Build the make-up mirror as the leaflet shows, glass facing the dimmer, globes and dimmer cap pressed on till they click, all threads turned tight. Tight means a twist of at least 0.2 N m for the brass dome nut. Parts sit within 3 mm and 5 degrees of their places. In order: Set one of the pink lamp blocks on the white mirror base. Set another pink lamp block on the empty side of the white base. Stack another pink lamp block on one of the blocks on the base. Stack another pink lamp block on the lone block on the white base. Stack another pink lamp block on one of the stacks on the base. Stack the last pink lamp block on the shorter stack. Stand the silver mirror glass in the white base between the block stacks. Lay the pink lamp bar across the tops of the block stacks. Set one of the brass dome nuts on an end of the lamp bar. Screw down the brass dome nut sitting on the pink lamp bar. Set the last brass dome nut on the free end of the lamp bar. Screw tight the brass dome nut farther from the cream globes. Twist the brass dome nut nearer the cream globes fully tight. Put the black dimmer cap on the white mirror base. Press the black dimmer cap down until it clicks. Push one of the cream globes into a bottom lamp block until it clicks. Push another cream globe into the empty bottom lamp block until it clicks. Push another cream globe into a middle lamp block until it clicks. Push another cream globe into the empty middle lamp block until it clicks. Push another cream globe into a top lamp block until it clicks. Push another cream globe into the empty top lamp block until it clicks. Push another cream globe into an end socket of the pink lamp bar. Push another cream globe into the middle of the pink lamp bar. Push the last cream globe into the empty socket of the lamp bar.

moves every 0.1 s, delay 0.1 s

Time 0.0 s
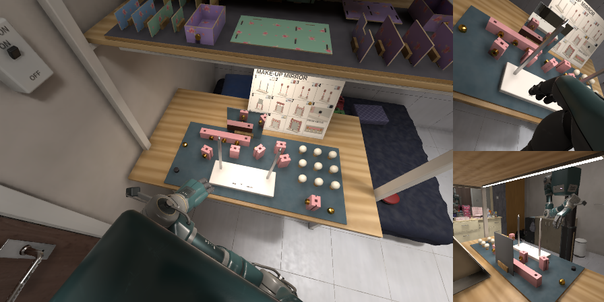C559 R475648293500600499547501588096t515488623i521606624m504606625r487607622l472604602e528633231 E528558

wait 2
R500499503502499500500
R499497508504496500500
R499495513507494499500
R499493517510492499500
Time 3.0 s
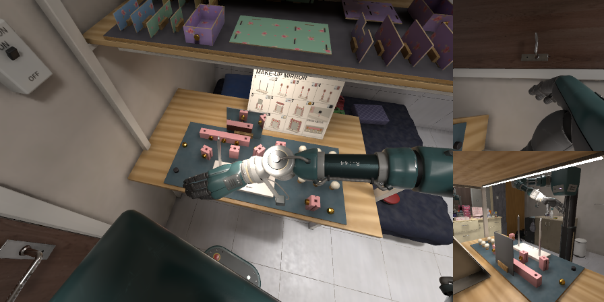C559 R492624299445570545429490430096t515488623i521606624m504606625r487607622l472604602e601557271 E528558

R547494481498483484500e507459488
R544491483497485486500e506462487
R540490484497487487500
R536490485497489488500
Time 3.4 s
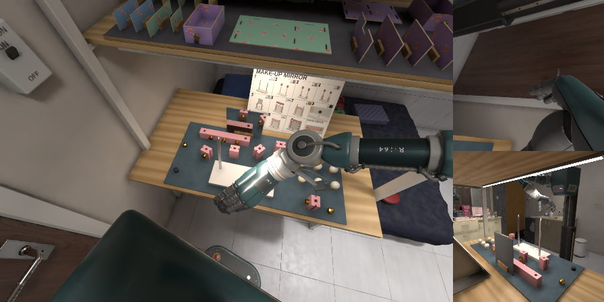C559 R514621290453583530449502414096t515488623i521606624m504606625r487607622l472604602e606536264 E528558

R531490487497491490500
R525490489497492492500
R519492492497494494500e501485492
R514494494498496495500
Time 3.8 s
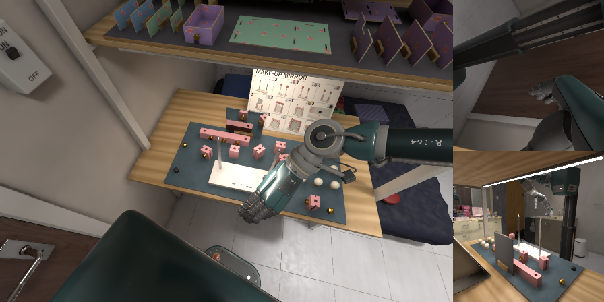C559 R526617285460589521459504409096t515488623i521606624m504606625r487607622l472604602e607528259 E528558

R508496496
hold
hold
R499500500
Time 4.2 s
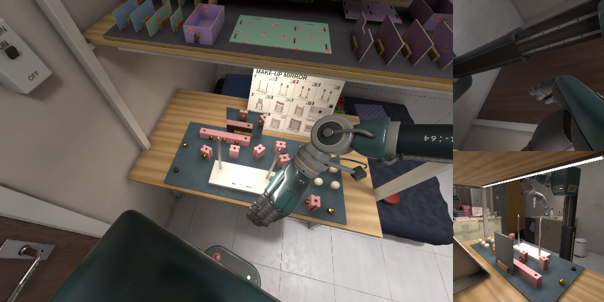C559 R529615284462590520461504408096t515488623i521606624m504606625r487607622l472604602e607526258 E528558

hold
hold
R498500499
hold
R497500498
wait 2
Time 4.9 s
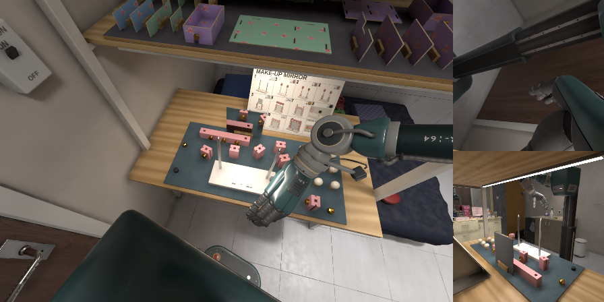C559 R528616284462590520461504408096t515488623i521606624m504606625r487607622l472604602e607526258 E528558

R498499500
hold
B500500501
B500504508
B499511521
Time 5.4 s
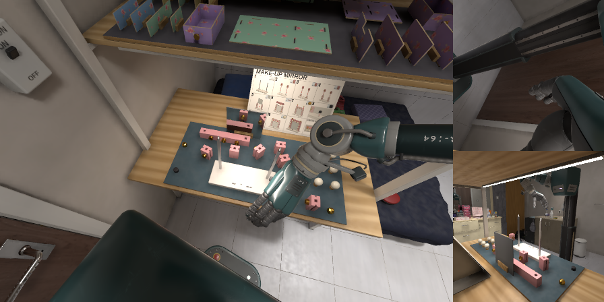C559 R528615284462590520461504408096t515488623i521606624m504606625r487607622l472604602e607526258 E528558

B498520538
R495500501499499499500 B496527552
B495533563
B495536570
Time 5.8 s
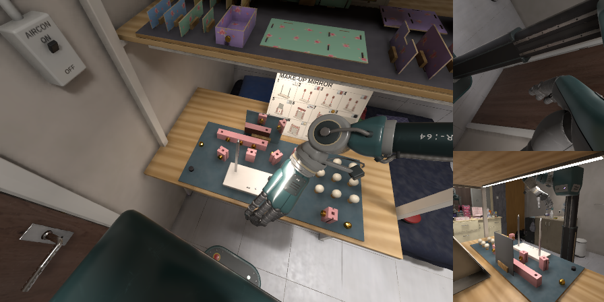C559 R527615284462591519462504408096t515488623i521606624m504606625r487607622l472604602e608526256 E528558

R499500498 B495538574
B494538574
B494536570
B495532563
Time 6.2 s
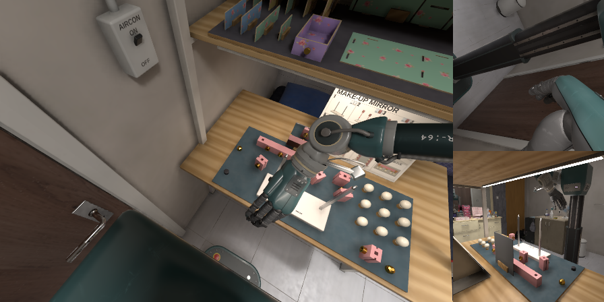C559 R528616283462591519462503408096t515488623i521606624m504606625r487607622l472604602e607526258 E528558

B496527553
B497520540
B498512525
B500505510
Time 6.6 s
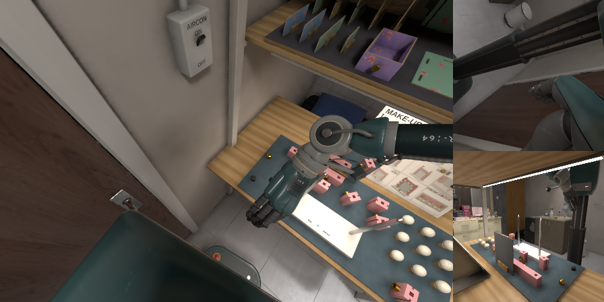C559 R529615283463591519462503408096t515488623i521606624m504606625r487607622l472604602e608526258 E529558

hold
hold
hold
hold
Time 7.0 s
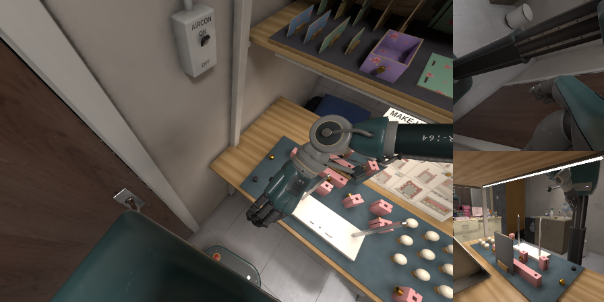C559 R528616284462591519462503408096t515488623i521606624m504606625r487607622l472604602e607526259 E528558

hold
hold
hold
hold
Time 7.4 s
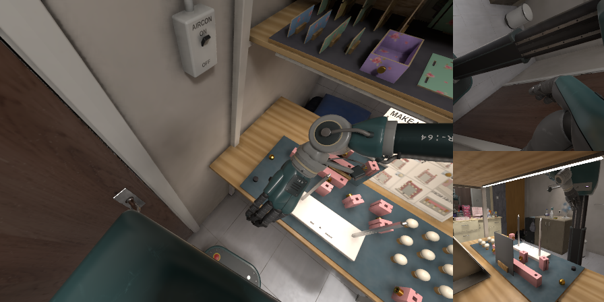C559 R528616284462591519462504408096t515488623i521606624m504606625r487607622l472604602e607526259 E528558

E497499
E480494
E450486
E415476
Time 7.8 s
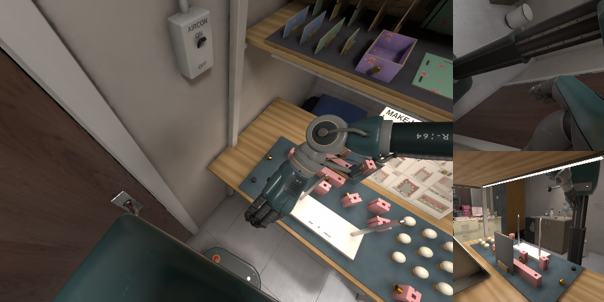C558 R526616284462591518465503406096t515488623i521606624m504606625r487607622l472604602e606526263 E526557

E386467
E372463
E376464
E398471
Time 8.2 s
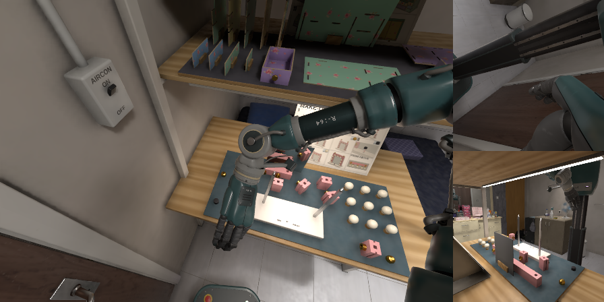C549 R496619286458591496517503402096t515488623i521606624m504606625r487607622l472604602e575530307 E496549

E433481
hold
hold
hold
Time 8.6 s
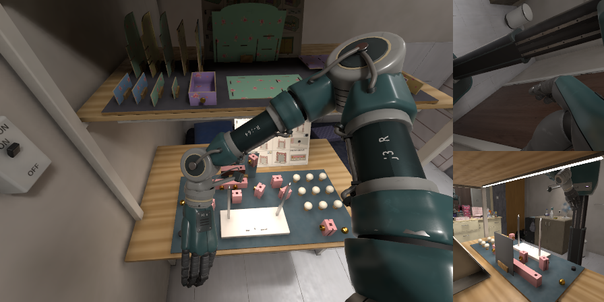C546 R483620282460591487539504408096t515488623i521606624m504606625r487607622l472604602e556531321 E483545

hold
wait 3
R499502498
R499506498e501507500
R499511499e501513500
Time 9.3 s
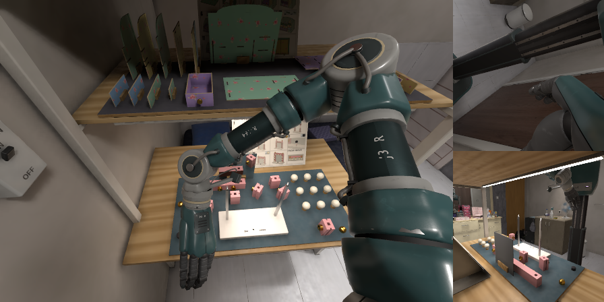C546 R482621282460591486540504408096t515488623i521606624m504606625r487607622l472604602e555531321 E483545

R499516499e502518500
R499521499e501521500
R499525498e500525501
R499526499e500524501
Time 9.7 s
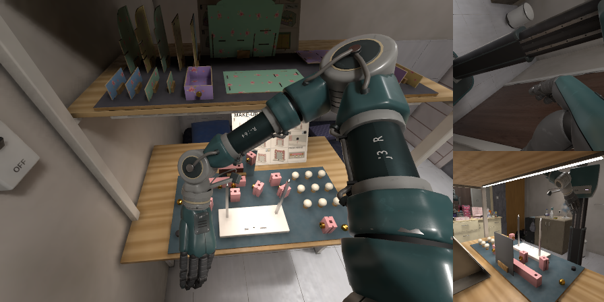C546 R482621282460591486540503408096t515488623i521606624m504606625r487607622l472604602e555533321 E483545

R500525499e500524501
R500521498e501521500
R500519498e501521500
R499519498e501520500
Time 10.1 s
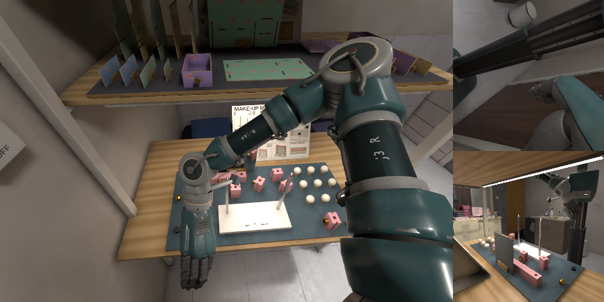C546 R482622282460591486540504408096t515488623i521606624m504606625r487607622l472604602e554533322 E483545

R499519499e501520500
R499519499e501520500
R499518499e501520500
R499518498e501520500
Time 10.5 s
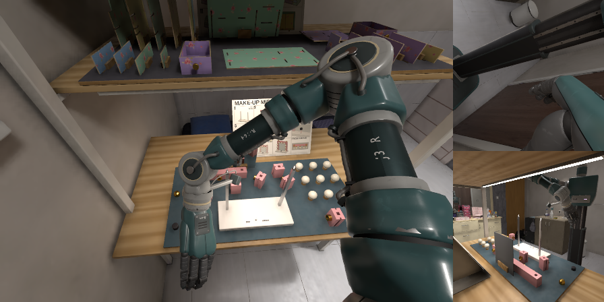C546 R482622282460591486540503408096t515488623i521606624m504606625r487607622l472604602e554533322 E483545

R500519498e501520500
R500519499e501519500
R500518499e501519500
R499518499e501519500
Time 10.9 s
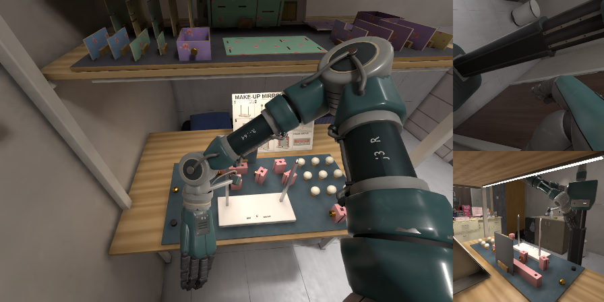C546 R482623282460591486540504408096t515488623i521606624m504606625r487607622l472604602e554533322 E483545

R499518498e501519500
R499518499e501520500
R499519499e501520500
R500520499e501521500
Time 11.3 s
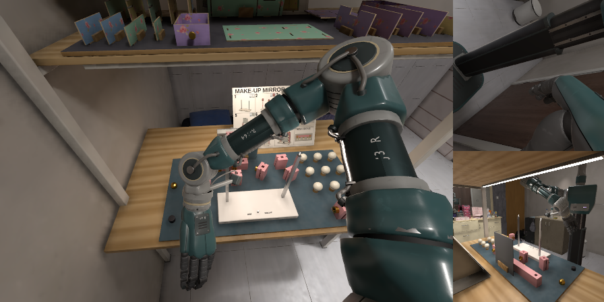C546 R482622282460591486540504408096t515488623i521606624m504606625r487607622l472604602e554532322 E483545

R500518498e501519500
R499517498e501518500
R499518499e501519500
R499518499e501519499
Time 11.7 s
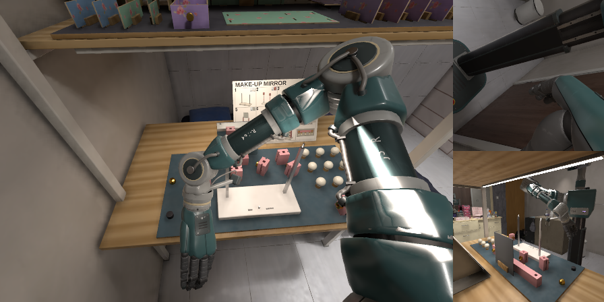C546 R482622282460591486540503408096t515488623i521606624m504606625r487607622l472604602e554532322 E483545

R500515499e503518498
R500510499e503513499
hold
hold
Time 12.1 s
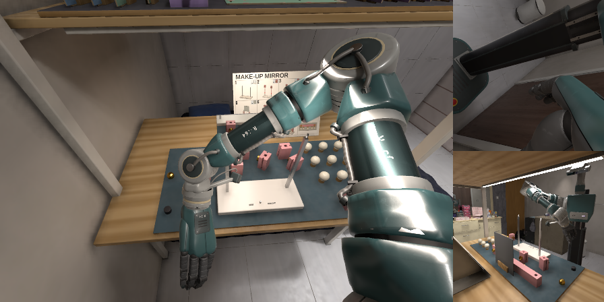C546 R482620282460591486540503408096t515488623i521606624m504606625r487607622l472604602e555531321 E483545

hold
hold
hold
Rr500499500
Ri501500500m501500500r500482501l500495503
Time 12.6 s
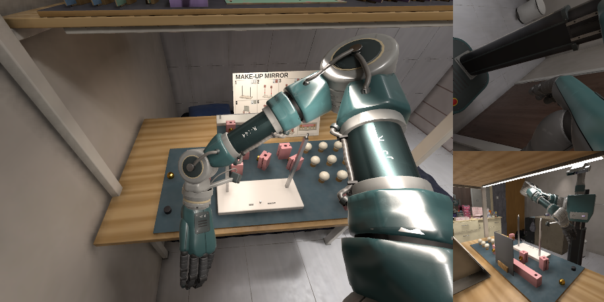C546 R482621282460591486540504408096t515488623i521606624m504606625r487607622l472604602e555531321 E483545

Ri502500500r501452490l503467506
Rm502500500r502437461l507440489
Ri502500500r502454449l507441460
Rr502480458l502468454
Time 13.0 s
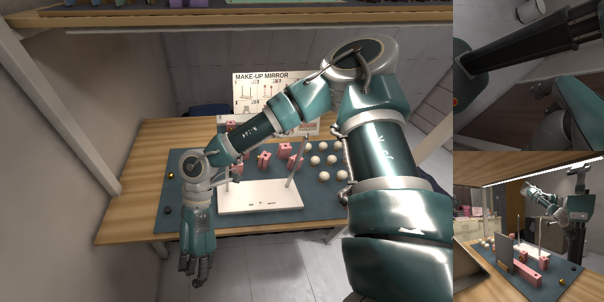C546 R482621282460591486540503408096t515488623i523606624m506606625r489542588l478546593e555531321 E483545

Rr501497482l501493468
Rl501501491
R499500500501499499500t500502501i500495501m500498500r500500495l501501496
R497499512503494494500t500507501i500489501m500492500
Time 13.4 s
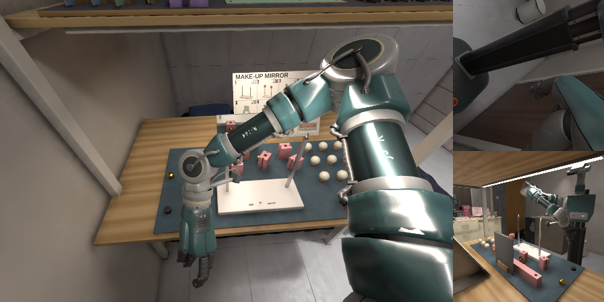C546 R482621282461591486540504408096t515488623i524604625m506606625r490540570l479539562e555531321 E483545

R494497527506488488500t500511501i500486501m500488500
R491495542510482483500t500512501i500489500m500488500l500500499
R492494551513478480500t500506500i500496500m500495500
R494494555515477481500t500505500i500498500m500495500e453502498
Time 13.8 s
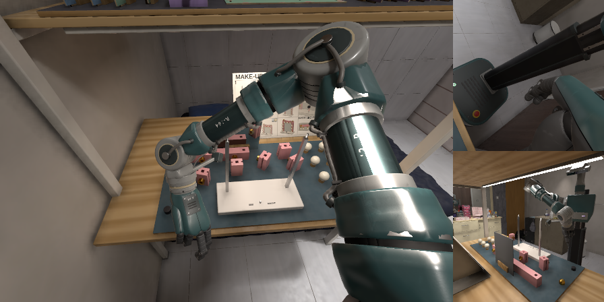C546 R481619298484598492561503421076t515500625i524590625m506593625r490540566l479539560e537526321 E483545

R496494557516477482500t500503500i500499500m500498500e467517502
R498496557517478484500t500514501i499492500m500493500r500501498l500500498e472520502
R498497557518478485500t500502500i500501500m500499500r500501500l501500500
R498497556519477487500t500511500i500496500m500494500r500501499l500500499
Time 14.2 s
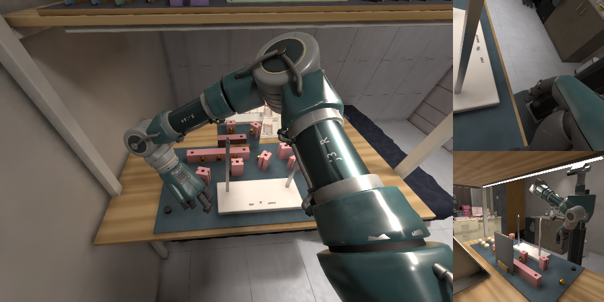C546 R480617323506599513584502446063t515509625i523586626m506589625r490540565l479539559e524531320 E483545

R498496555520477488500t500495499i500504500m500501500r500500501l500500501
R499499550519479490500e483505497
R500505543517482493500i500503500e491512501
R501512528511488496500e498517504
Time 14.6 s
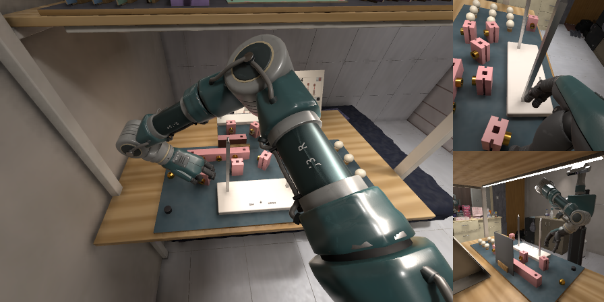C546 R480617345511591540596500473069t515505624i523589626m506589625r490540566l478539559e517533319 E483545

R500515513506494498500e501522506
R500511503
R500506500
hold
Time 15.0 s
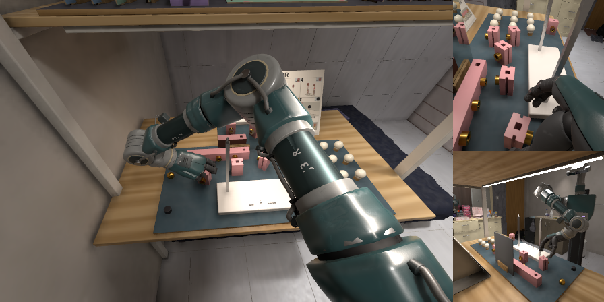C546 R480621349511589545598499478070t515505624i523589626m506589625r490540566l478539560e517538320 E483545

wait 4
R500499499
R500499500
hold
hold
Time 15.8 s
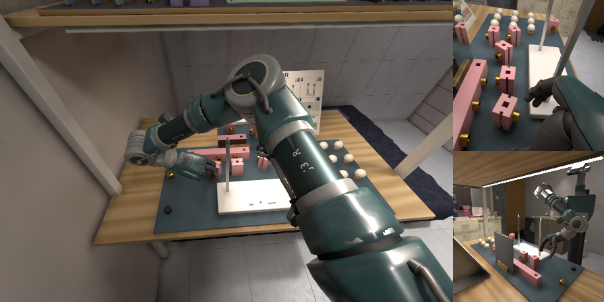C546 R480621350511589545598500478070t515505624i523589626m506589625r490540566l478539560e517538320 E483545

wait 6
R509498510500504500500
R520496523499509500500
R531495533498512499500
R537494536497513499500
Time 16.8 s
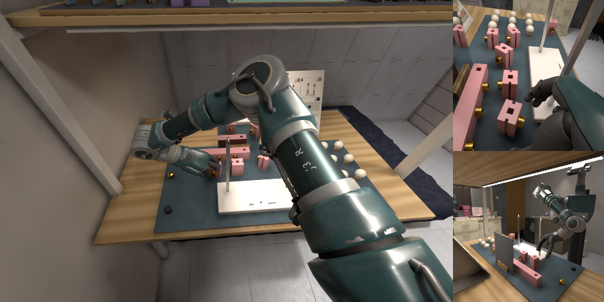C546 R484621355513589544596499472070t515505624i523589626m506589625r490540566l478539560e520539321 E483545

R543494532498512500500
R549493524500510500500
R553492512501507501500
R555492504501506502500
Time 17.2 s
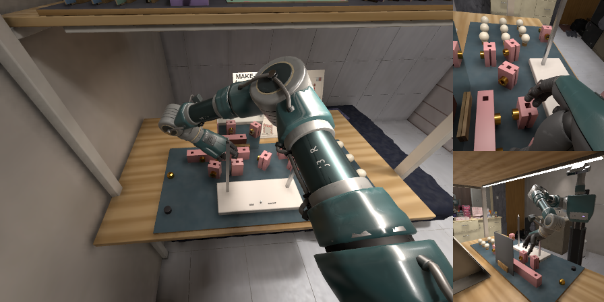C546 R502619368521590538590498456070t515505624i523589626m506589625r490540566l478539560e530540323 E483545

R556493499502506501500
R554496498502505499500
R547502499502504498500e532497496
R538509500502504498500e522501497
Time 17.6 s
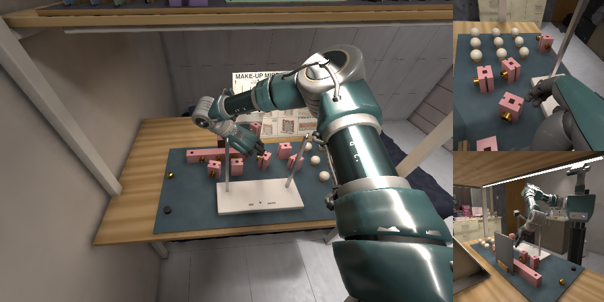C546 R525616369522590538586500449070t515505624i523589626m506589625r490540566l478539560e550535323 E483545

R523514500e515511500
R511514500e511518502
R503510499500501499500
hold
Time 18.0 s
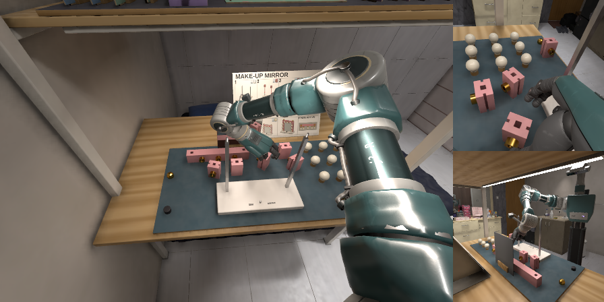C546 R537621370525589539584500446070t515505624i523589626m506589625r490540566l478539560e557538322 E483545

hold
hold
hold
R502513502t500505500i500498500m500497500
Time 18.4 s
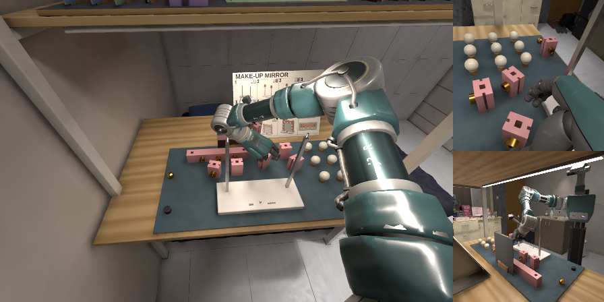C546 R537622370526588539584499445070t515505624i523589626m506589625r490540566l478539560e557540323 E483545

R505526505500500501500t500507500i500496500m500495500
R506531506e501525503
R505526506t500506500i500496500m500495500e503526502
R504518503t500504500i500496500m500495500
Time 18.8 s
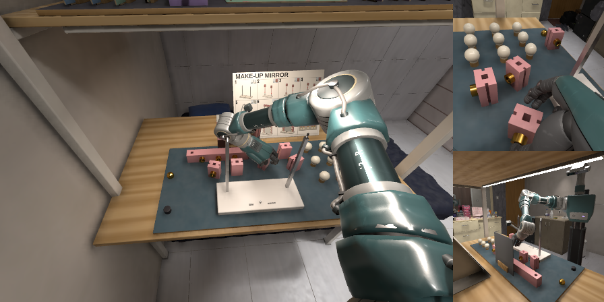C546 R539632372525589539584500445060t515511624i523586626m506585625r490540566l478539560e557546324 E483545

R502509501t500504500i500496500m500495500
R500503499t500504500i500496500m500495500
Ri500495500m500495500
Rt499499500i500495500m500495500
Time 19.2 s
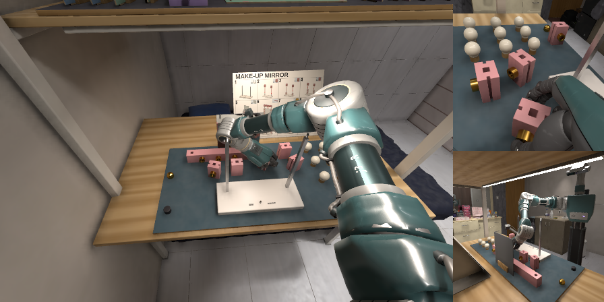C546 R540636373525589539584500445049t516515624i523580626m506578625r490540566l478539560e557551324 E483545

Ri500495500m500495500
Ri500495500m500495500
R499497499i500495500m500495500
R499489499i500494500m500495500
R499481499i500494500m500501500
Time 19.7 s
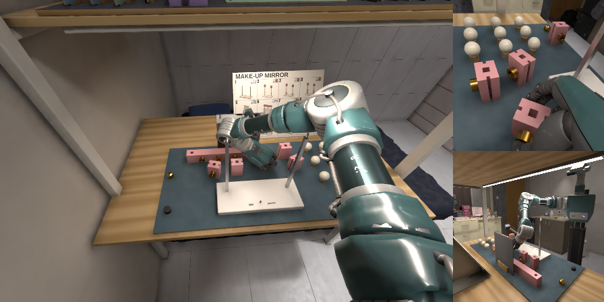C546 R540636373525589539584500446045t515513624i523574626m506573626r490540566l478539560e557550324 E483545

R499484498i500494499
R500493498t501507500i500498499m500497499
Rt502516499i499495499m500492498r500500498l500500498
Rt502524497i499492498m500488497r500500497l501500497
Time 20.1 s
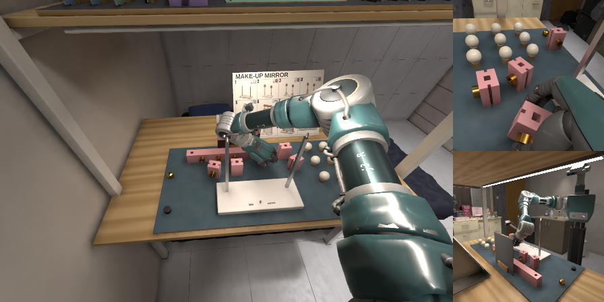C546 R540631373525589539584500446044t514512624i524570625m506572625r490540566l478539560e558547324 E483545

R499499499t502523496i499489498m500490497
R498499500t501522496i499486497m500488497r500500497l501501497 B499499500
R496499502m500488496r500500497 B497498500
R495499503i498485496l500500498 B494497500
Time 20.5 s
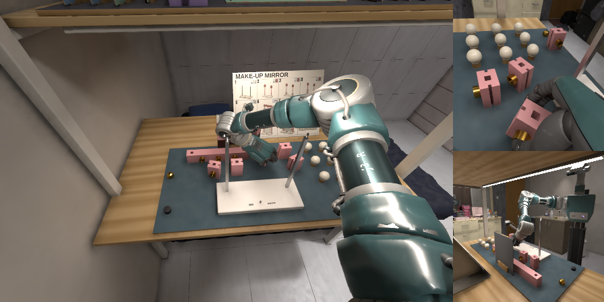C546 R540631373525589539584500446038t515517624i524571626m506569626r490540562l479540556e558548324 E483545

R494499505r500500497l500500498 B491496500
R492499506 B489495500
R490499508501500500500t502522495i499487497r500501497l500501498 B488495500
R490499509 B487494500
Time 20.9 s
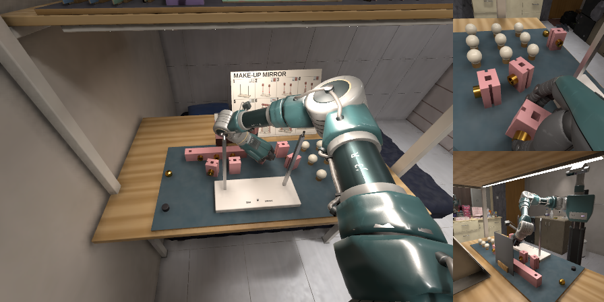C546 R537631376525589539584500445038t515516624i523570626m507569625r490540559l479540554e555548324 E483545

R489499510 B487494500
R489499510r499501498l500501498 B486493500
R489499510 B486493500
R490499509 B486494500
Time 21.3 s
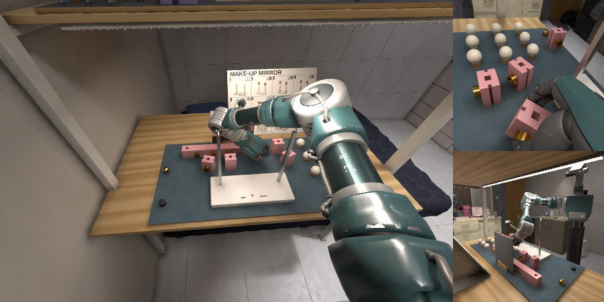C546 R533631380525588539584500445038t515516624i524570626m507569625r490541557l478541552e549550325 E483545

R491499508r500502499 B488494500
R491499507 B489495500
R492499506 B491495501
R494499505 B492497500
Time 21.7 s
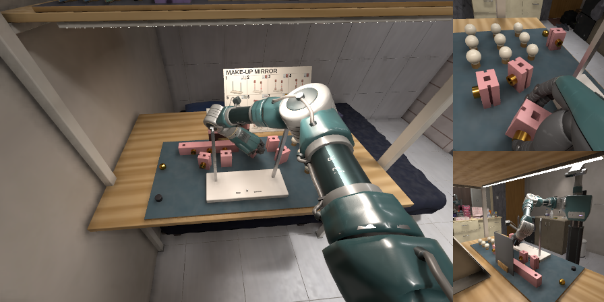C546 R529631385525588539584500445038t515516624i524570626m507569625r490543556l478542551e543553325 E483545

R495499503 B495498500
B497499500
hold
R499499499
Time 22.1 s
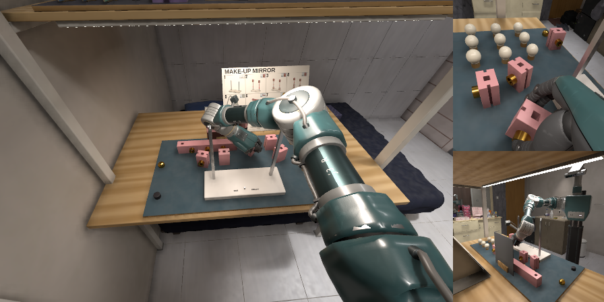C546 R527631386525588539584500446038t515516624i524570626m507569625r490543555l478542551e541554326 E483545

hold
hold
hold
hold
R500488498500499500500
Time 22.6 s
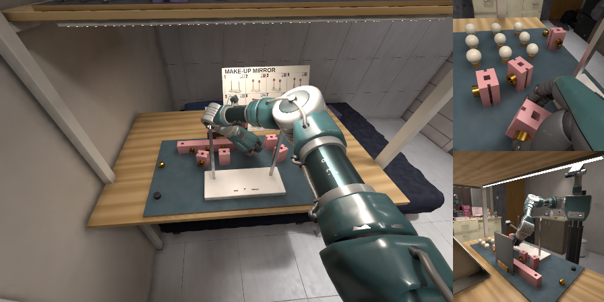C546 R527631386525588539584500446038t515516624i524570626m507569625r490543555l478542551e541554326 E483545

R499475498500497501500
R498458494498487503500
R497447490497476504500
R495447485496467504500t503522496
